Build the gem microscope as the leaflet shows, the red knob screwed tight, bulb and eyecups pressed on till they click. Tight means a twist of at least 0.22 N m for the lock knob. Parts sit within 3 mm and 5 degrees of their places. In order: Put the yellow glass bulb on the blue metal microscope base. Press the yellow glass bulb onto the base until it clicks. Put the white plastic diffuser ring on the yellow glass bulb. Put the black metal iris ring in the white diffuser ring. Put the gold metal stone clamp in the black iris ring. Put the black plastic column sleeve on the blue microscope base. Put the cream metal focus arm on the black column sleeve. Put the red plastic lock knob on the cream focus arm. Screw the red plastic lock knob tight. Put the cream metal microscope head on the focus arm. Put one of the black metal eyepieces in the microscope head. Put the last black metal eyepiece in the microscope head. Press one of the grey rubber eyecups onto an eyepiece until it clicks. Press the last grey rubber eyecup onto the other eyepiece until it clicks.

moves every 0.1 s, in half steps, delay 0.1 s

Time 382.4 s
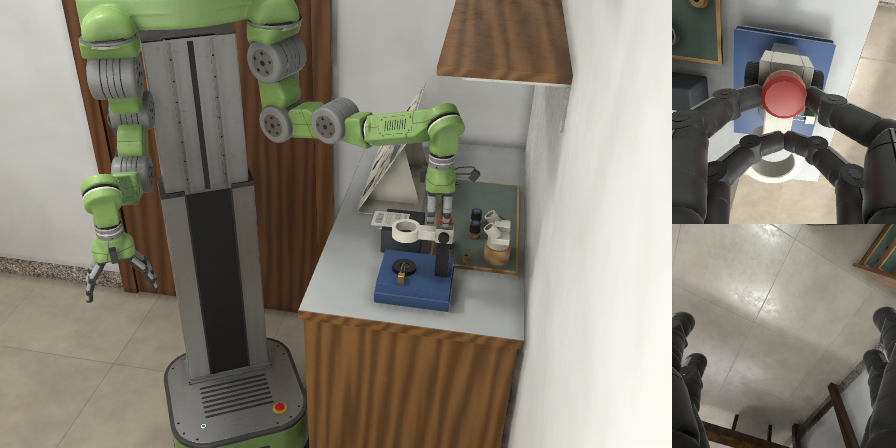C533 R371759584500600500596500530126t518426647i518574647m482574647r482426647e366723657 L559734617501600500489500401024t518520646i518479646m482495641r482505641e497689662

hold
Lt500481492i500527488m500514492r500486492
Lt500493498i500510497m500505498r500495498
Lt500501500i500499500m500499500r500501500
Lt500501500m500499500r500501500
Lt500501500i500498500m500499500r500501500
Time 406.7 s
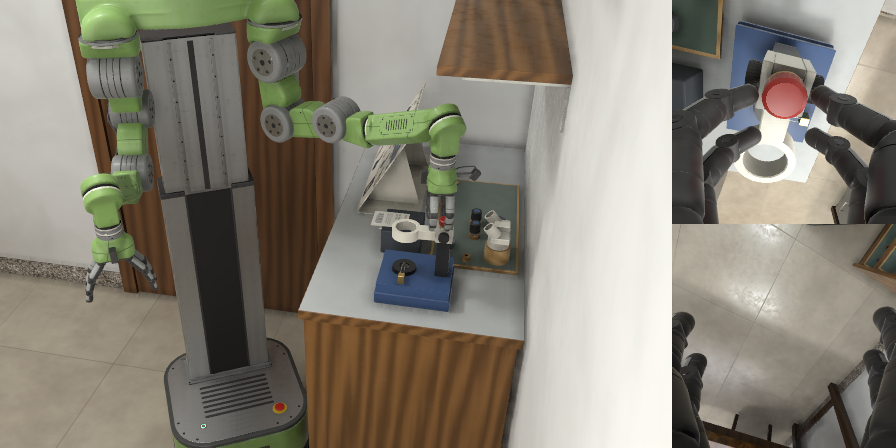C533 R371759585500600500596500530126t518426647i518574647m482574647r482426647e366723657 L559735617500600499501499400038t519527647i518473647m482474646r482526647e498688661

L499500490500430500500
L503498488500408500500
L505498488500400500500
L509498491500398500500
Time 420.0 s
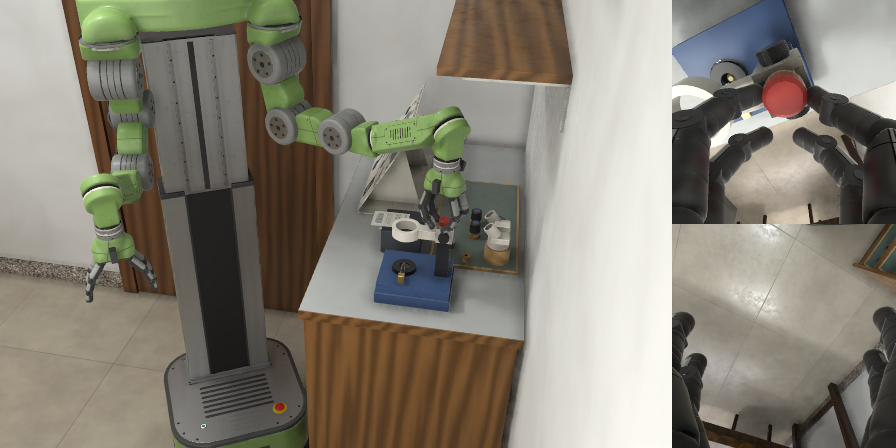C533 R371759585500600500596500530126t518426647i518574647m482574647r482426647e366722657 L561735613501600500580500440028t518522647i518478648m482484646r482515647e502695657

L496500504500518500500t500474487i500538479m500529482r500471481
L493498505500534500500i500535481m500522487r500478486
L493498507500540500500t500472488i500538480m500521489r500479488
L495496508500538500500
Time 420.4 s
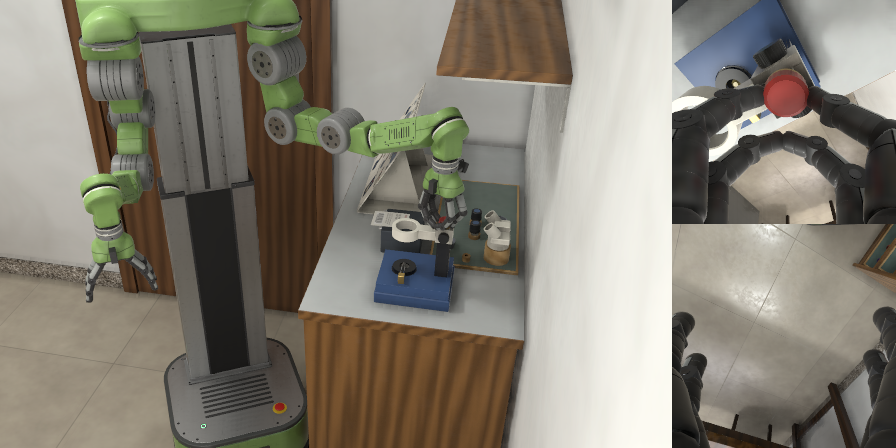C533 R371759584500600500596500530126t518426647i518574647m482574647r482426647e366722657 L560735613500600500569500427025t519521646i518480646m482495640r482505640e501694658

L497496506500524500500
hold
L498498502
hold
L498498502500504500500
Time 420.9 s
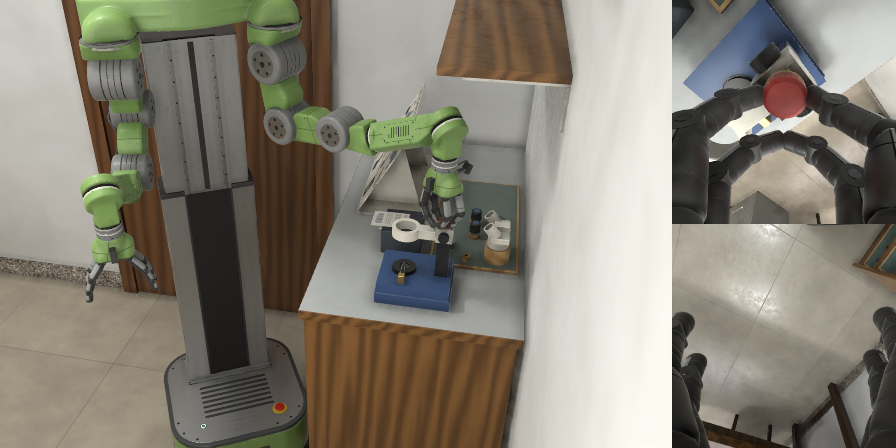C533 R371759584500600500596500530126t518426647i518574647m482574647r482426647e366722657 L560735614500600500558500418024t519520646i518480646m482495641r482505641e500693659

L496498504500520500500
L495498508500538500500
L493498509500558500500
L493498511500572500500
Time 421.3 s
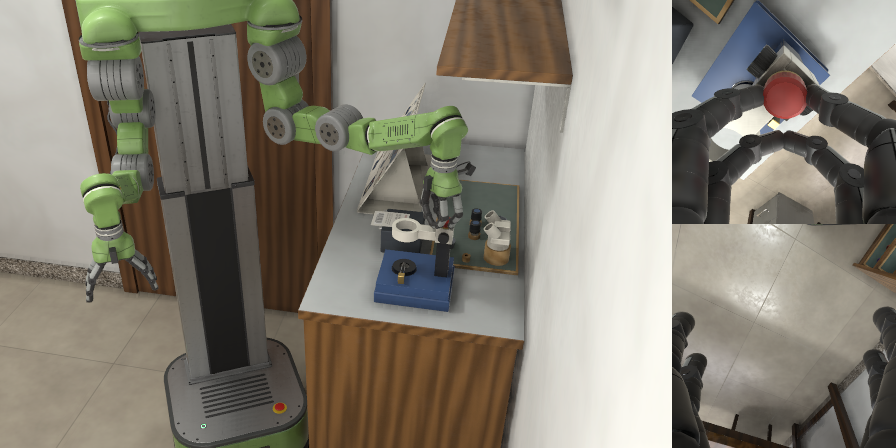C533 R371759585500600500596500530126t518426647i518574647m482574647r482426647e366722657 L559735615500600500535500406024t520520646i518480646m482495641r482505641e499692660

L495498512500566500500
L497498510500548500500
L497498506500528500500
Li501537480
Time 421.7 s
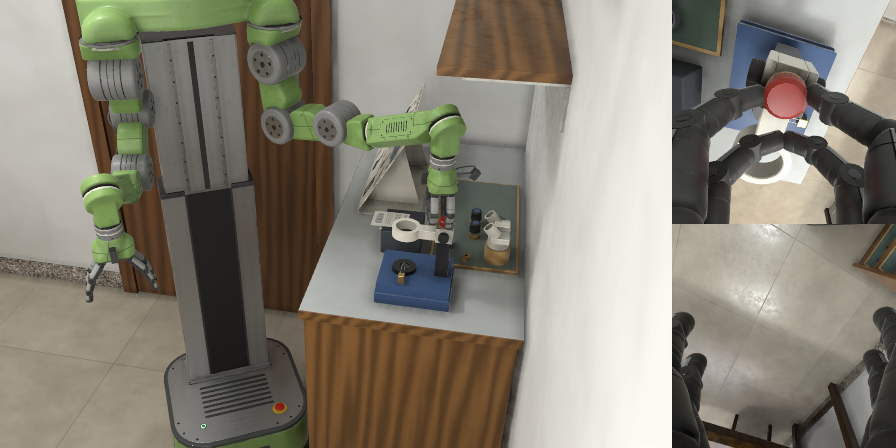C533 R371759584500600500596500530126t518426647i518574647m482574647r482426647e366722657 L560735617501600500501500400024t520521646i518481646m482495641r482505641e498690661

Lt498473487i502537480
Li502537480
R494502501 L494496501i502537480
L494496501500500500500i502537480
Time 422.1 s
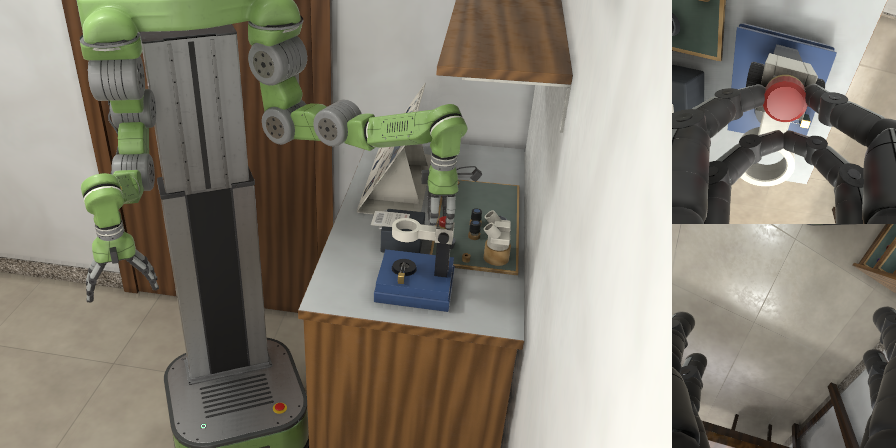C533 R371759584500600500595500530126t518426647i518574647m482574647r482426647e366722657 L560735617501600500498500400024t520520646i518481646m482495641r482505641e498690661

Li502537480
Li502537480
Lt499477490i502532484m500518490r500482490
L492498501t499490496i501515495m500508496r500492496
L490500501t500501500i500500501m500499500r500501500
Lt500501500i500499500m500498500r500502500
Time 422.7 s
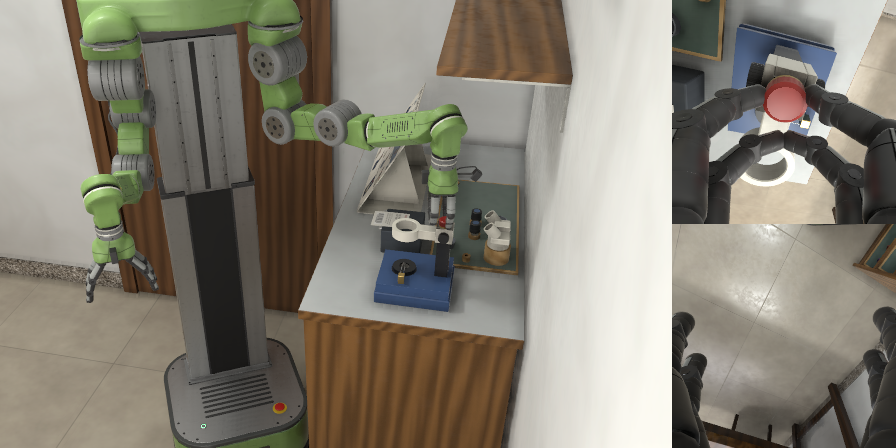C533 R371759584500600500596500530126t518426647i518574647m482574647r482426647e366722657 L560735617501600500498500400025t520521646i518480646m482495641r482506642e499690661

Lt500501500i500498500m500497500r500503500
Lt500501500m500497500
Lt500503500i500496500m500495501r500505501
Lt499506500i500495500m500487503r500513503
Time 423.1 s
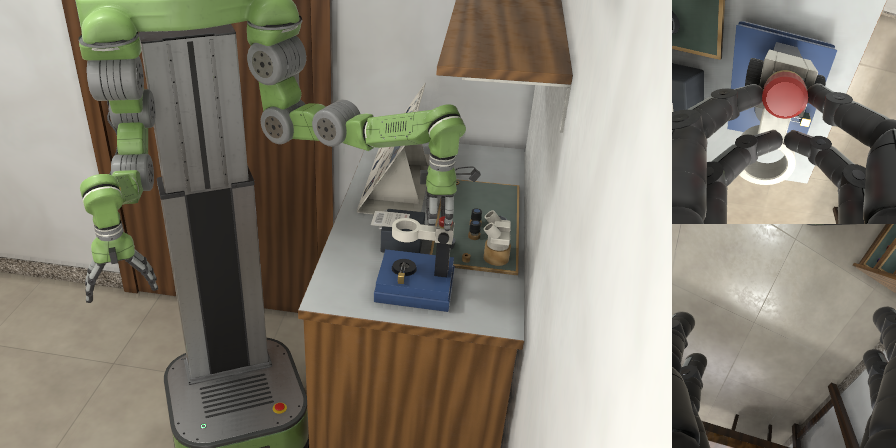C533 R371759585500600500596500530126t518426647i518574647m482574647r482426647e366722657 L559735617501600500498500400031t520524647i518477647m482491642r482509642e498690661

Lt499504500i500495500m500486504r500515504
Lt499501500i500498500m500488504
Lt499498500m500492502r500508502
Li500501500
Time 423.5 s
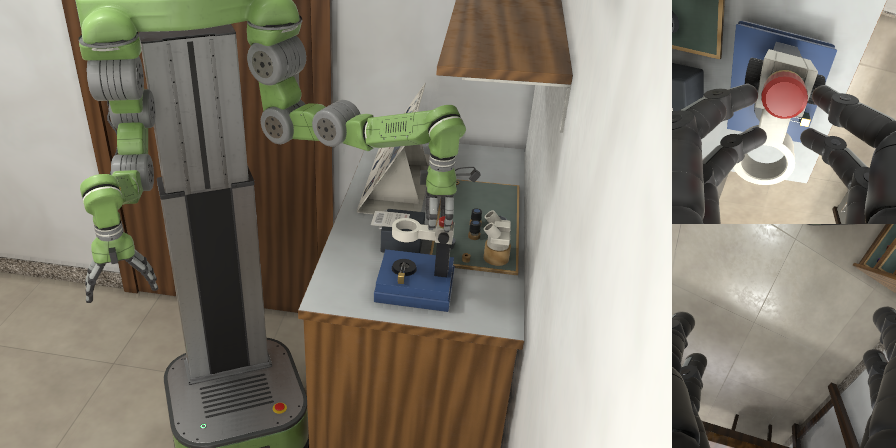C533 R371759584500600500596500530126t518426647i518574647m482574647r482426647e366722657 L559735617500600500498500400039t519528647i518473647m482477646r482523646e498690661

hold
L498498500500482500500
L498498496500460500500
L501498492500436500500
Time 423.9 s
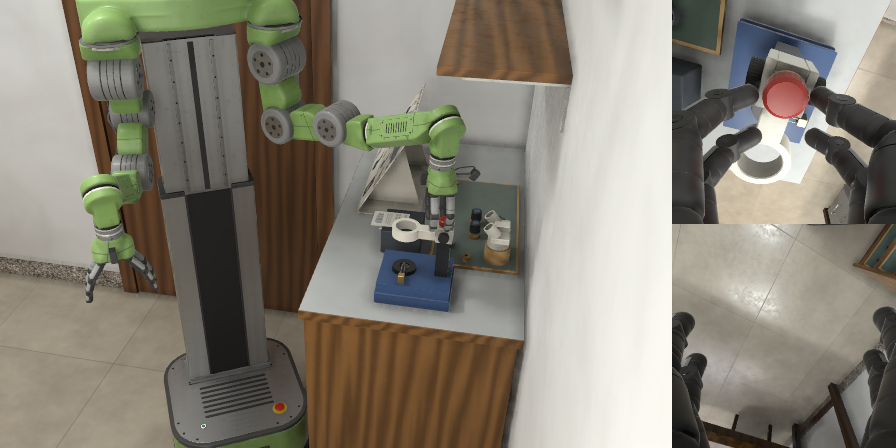C533 R371759584500600500596500530126t518426647i518574647m482574647r482426647e366722657 L559735616500600500508500400037t518526647i518473647m482474646r482526646e498691661

L501500488498416500500m500499501
L505498488498404500500
L507498491500402500500
L509498493500402500500e513504487
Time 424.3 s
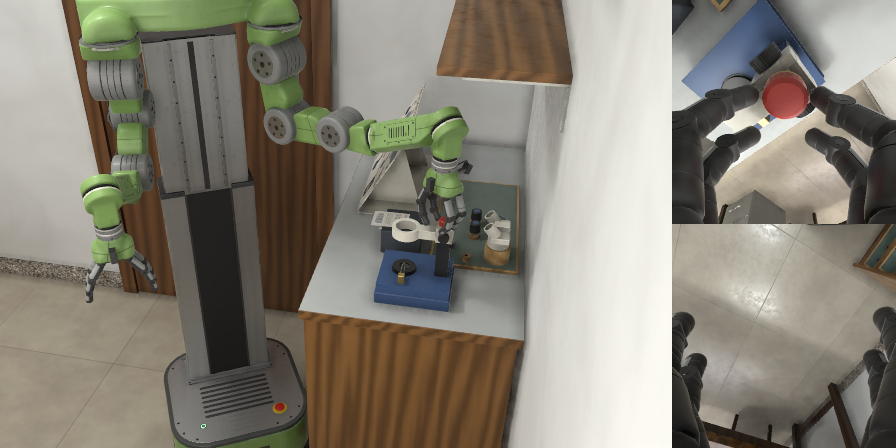C533 R371759584500600500596500530126t518426647i518574647m482574647r482426647e366722657 L560735614500600500567500426037t518526647i518474647m482473647r482526646e501694659

L511498493500404500500e511496491
L510498497500418500500e511496493
L506498501498440498500
L502498502498466498500
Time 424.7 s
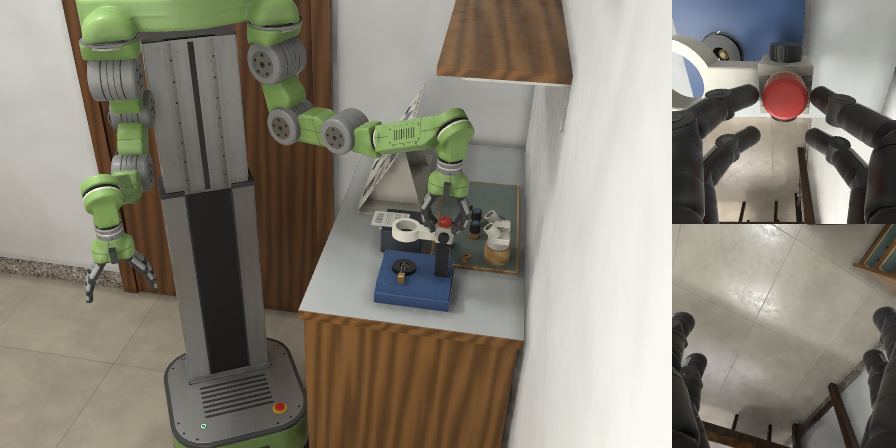C533 R371759584500600500596500530126t518426647i518574647m482574647r482426647e366722657 L563735612500600500598500482037t518526647i518474647m482473647r482526646e503694657

L500498502500488500500
hold
hold
hold
hold
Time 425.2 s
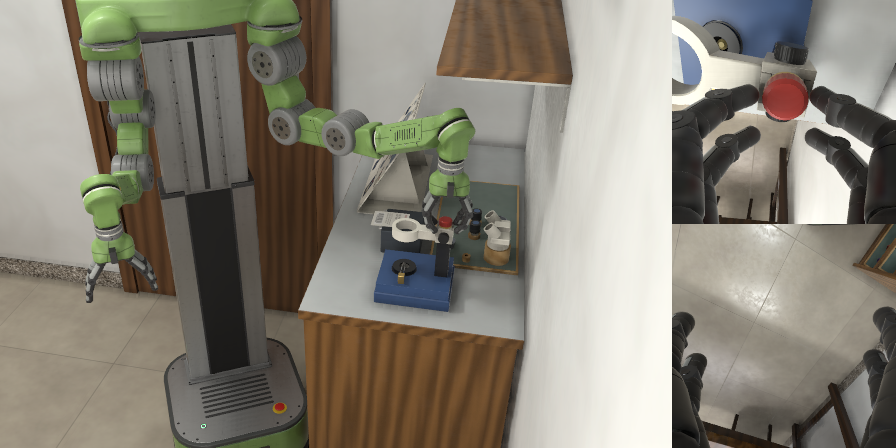C533 R371759584500600500596500530126t518426647i518574647m482574647r482426647e366722657 L563735612500600500600500492037t518526647i518474647m482473647r482526646e504695656

L496496502
hold
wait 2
L500498500t500496500i500505500m500505500r500497501
Lt500490500i500510500m500511500r500491501
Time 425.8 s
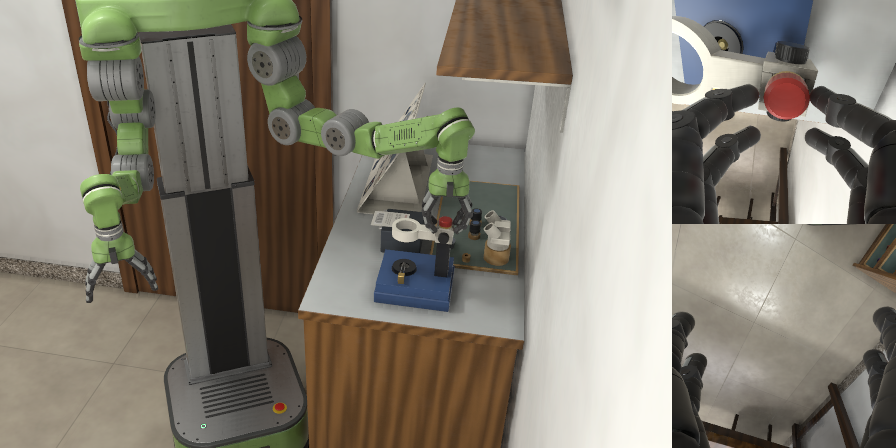C533 R371759584500600500596500530126t518426647i518574647m482574647r482426647e366722657 L563735612500600500600500492037t518526647i518474647m482473647r482526646e504695656

Lt500488500i500512500m500513499r500489500
Lt500494500i500506500m500506500r500494500
Lt500491496i500515494m500512495r500488495
L496498502500502500500t500481490i500530485m500523487r500477487
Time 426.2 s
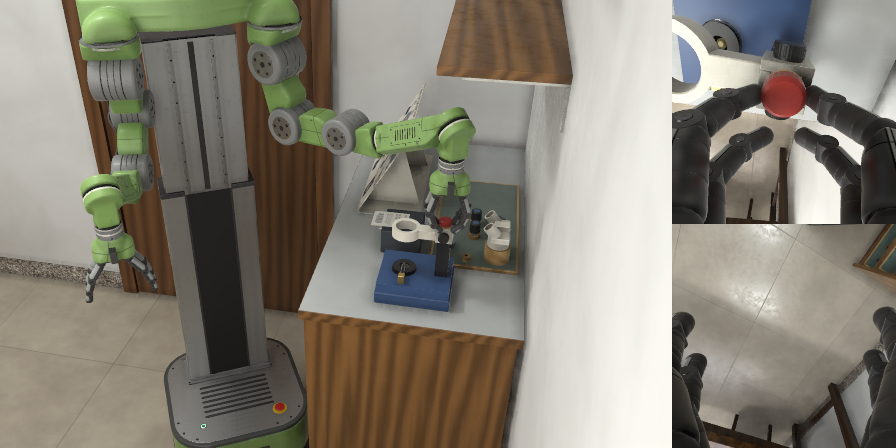C533 R371759584500600500596500530126t518426647i518574647m482574647r482426647e366722657 L564735612500600500600500492027t518521648i518478648m482484647r482517647e504694656

L494498503500516500500t500474486i500538478m500531481r500469481
L494498503500532500500m500522486r500478486
L492496503500540500500t500471486i500539479m500522488r500478488
L492496503500540500500
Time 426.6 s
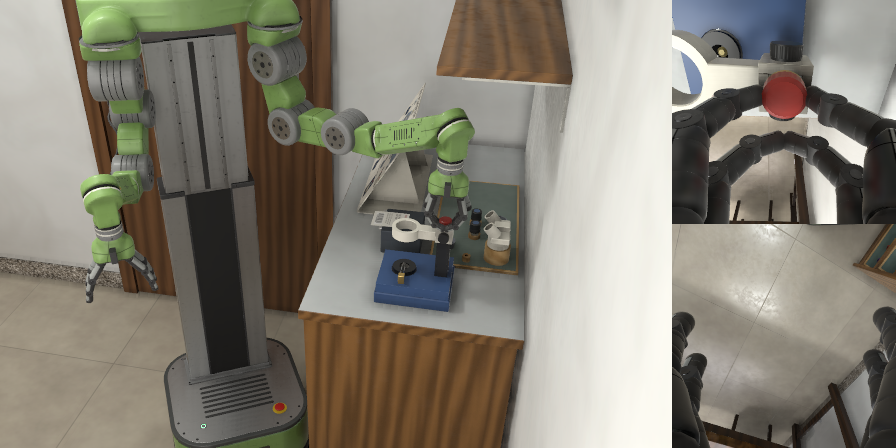C533 R371759584500600500596500530126t518426647i518574647m482574647r482426647e366722657 L563735612500600500597500476024t519520646i518480646m482495640r482506640e503694657

L494496503500526500500
hold
hold
hold
hold
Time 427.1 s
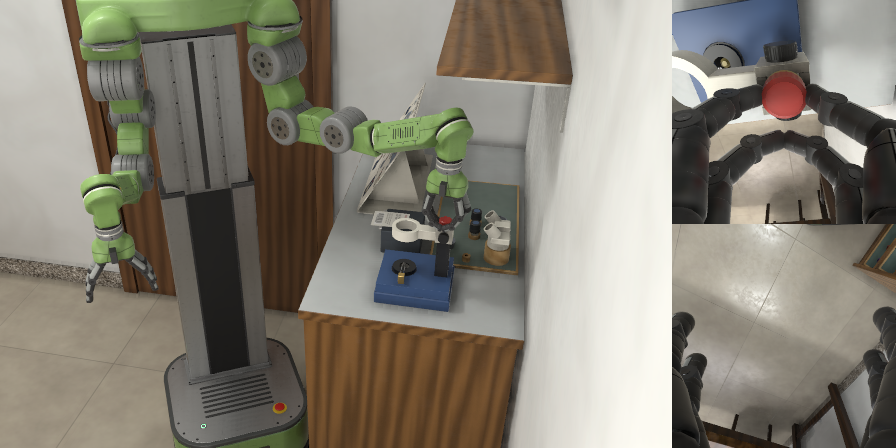C533 R371759584500600500596500530126t518426647i518574647m482574647r482426647e366722657 L562735612500600500593500462024t520520646i518480646m482495641r482505641e503693657

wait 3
Lt499485495i501522492m500512494r500488494
Lt500501500i500501500m500501500r500499500
Li500499500m500499500r500501500
L498496502t500501500i500499500m500499500r500501500
Lt500501499i500499499m500499499r500501499
Lt500502500i500498500m500498500r500502500
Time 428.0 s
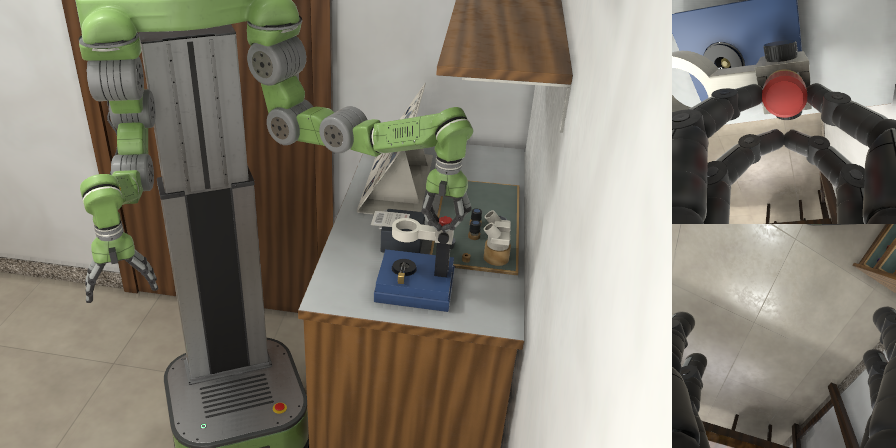C533 R371759584500600500596500530126t518426647i518574647m482574647r482426647e366722657 L562735612500600500592500462029t520522647i518477647m482493642r482508642e503693657

Lt499506500i500495499m500487502r500512502
Lm500484503r500515503
Lt499502501i500497500m500485504r500514504
Lt499499500i500500501m500490503r500509503
